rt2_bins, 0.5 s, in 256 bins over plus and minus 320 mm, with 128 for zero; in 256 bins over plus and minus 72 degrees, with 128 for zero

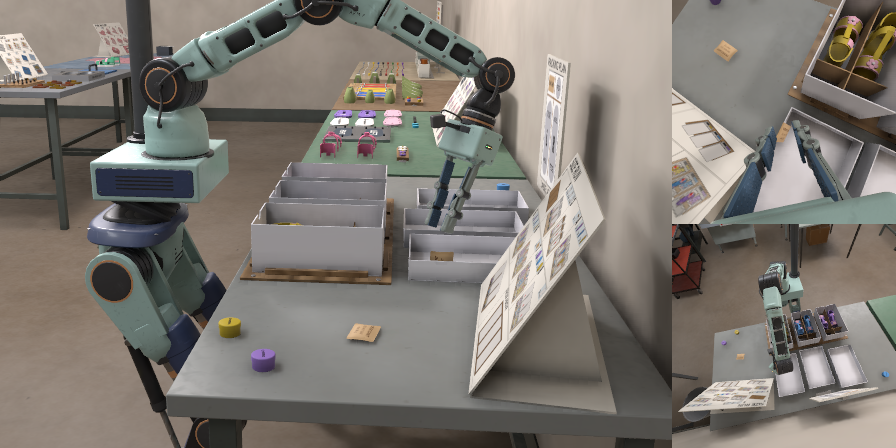R 575 -148 116, -31 -22 -92, -65 76 4, 30. Base. Camera 489 -1553 524, -8 95 -29, 100 8 0

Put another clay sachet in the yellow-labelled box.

0 129 119 124 163 121 69 199 128 128 128
